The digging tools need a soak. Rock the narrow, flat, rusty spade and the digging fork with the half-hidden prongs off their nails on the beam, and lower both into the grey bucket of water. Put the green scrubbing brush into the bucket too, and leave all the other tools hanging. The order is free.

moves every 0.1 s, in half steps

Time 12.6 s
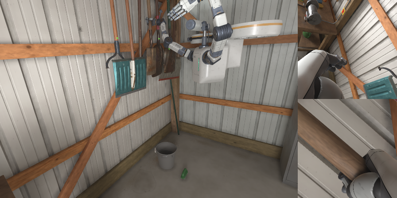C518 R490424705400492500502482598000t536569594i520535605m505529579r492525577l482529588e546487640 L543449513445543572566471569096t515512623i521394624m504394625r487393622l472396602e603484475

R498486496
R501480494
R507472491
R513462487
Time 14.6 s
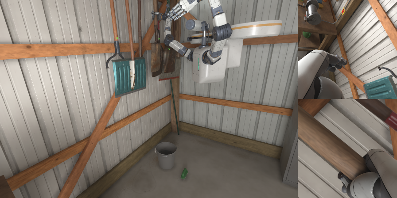C518 R506413692401488500503481598000t537569593i520535605m505530577r491527573l482529589e548482631 L542449513445543571566471569096t515512623i521394624m504394625r487393622l472396602e603484475

R503492494e500516544
Re503516548
R502492496503498494500e509518549
R503490492e512518561
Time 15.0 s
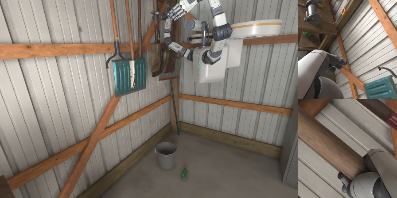C518 R506413692401488501503481598000t537569593i520536605m505530577r491527573l482529589e547486640 L542449513445543572566471569096t515512623i521394624m504394625r487393622l472396602e603484475

R501494494e515514551
Re519508544
R503492494e523506544
R503494494e522502536
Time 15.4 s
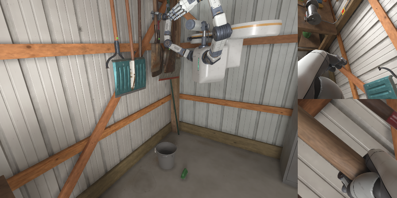C518 R506413692401488501503481598000t537569593i520536605m505530577r491527573l482529589e549490651 L542449513445543572566471569096t515512623i521394624m504394625r487393622l472396602e603484475

Re516496518
hold
hold
R518506484501498492500 L500524502502504496500
